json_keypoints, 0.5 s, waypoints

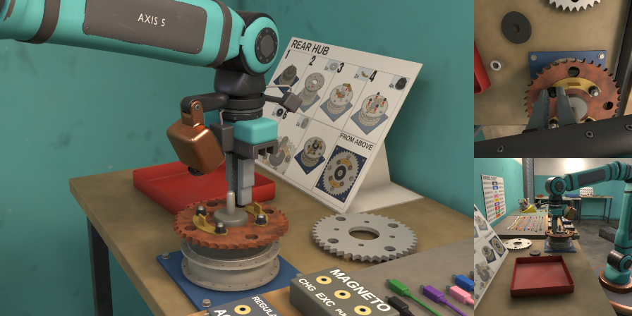R 562 203 107, 0 0 -100, 21 -98 0, 12. Base. Camera 180 -513 438, 44 84 -32, 89 -46 0
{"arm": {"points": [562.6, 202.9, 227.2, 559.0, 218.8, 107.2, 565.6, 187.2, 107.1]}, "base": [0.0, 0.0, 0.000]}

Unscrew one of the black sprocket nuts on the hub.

{"arm": {"points": [562.9, 202.2, 225.9, 577.4, 221.0, 105.9, 547.5, 183.8, 105.9]}, "base": [-0.1, -0.1, 0.000]}
